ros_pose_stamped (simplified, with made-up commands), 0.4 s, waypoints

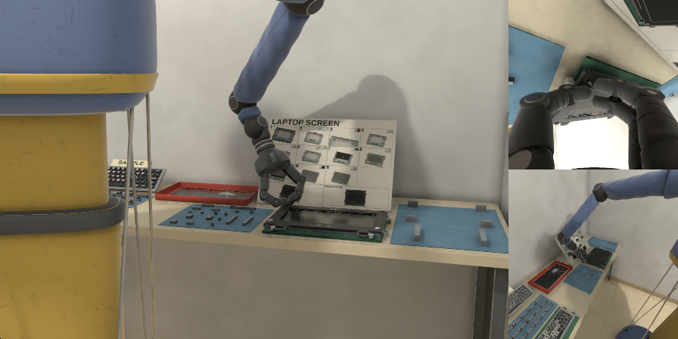R 608 -586 23, -47 -33 -82, 11 -94 31, 2, tips 0 -14 159, 15 11 160, -15 9 159. Base. Camera -1107 -268 442, 98 -12 -18, -12 -99 0
pose: {position: {x: 0.6078, y: -0.5859, z: 0.0233}, orientation: {x: 0.954, y: 0.015, z: -0.250, w: 0.167}}
gripper: {position: 0.0015}
thumb: {thumb_x: 0.0000, thumb_y: -0.0143, thumb_z: 0.1590}
index: {index_x: 0.0152, index_y: 0.0107, index_z: 0.1600}
middle: {middle_x: -0.0152, middle_y: 0.0088, middle_z: 0.1591}
base: {forward: 0.0000, left: 0.0000, turn_left: 0.000}

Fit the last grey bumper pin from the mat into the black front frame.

pose: {position: {x: 0.6072, y: -0.5861, z: 0.0205}, orientation: {x: 0.954, y: 0.015, z: -0.250, w: 0.167}}
gripper: {position: 0.0000}
thumb: {thumb_x: 0.0000, thumb_y: -0.0128, thumb_z: 0.1580}
index: {index_x: 0.0152, index_y: 0.0086, index_z: 0.1589}
middle: {middle_x: -0.0152, middle_y: 0.0092, middle_z: 0.1592}
